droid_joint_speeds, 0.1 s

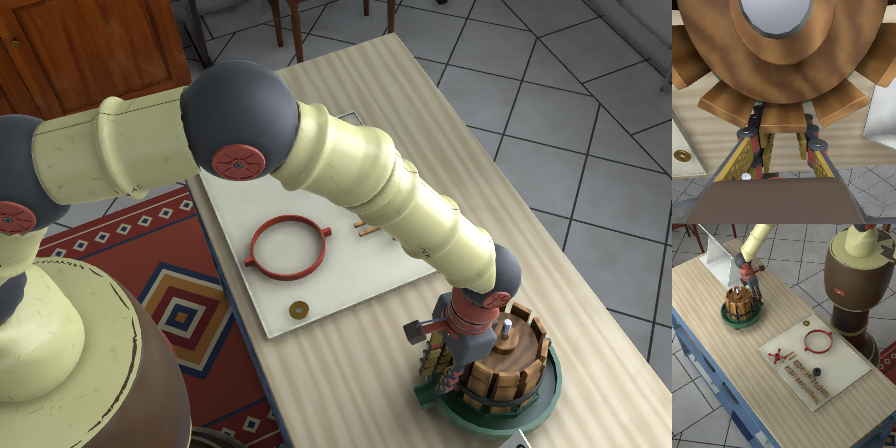R joints 35 37 31 77 -4 45 -13, 505 -351 110, -16 6 -98, -32 -95 0, 24. Torso joints 382. Base. Camera 127 -645 1163, 34 48 -81, 78 -62 -5

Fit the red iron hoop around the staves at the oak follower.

[-0.10, -0.19, -0.02, 0.13, 0.03, 0.08, 0.07, 0.70, 0.000, 0.000, 0.000, 0.00]
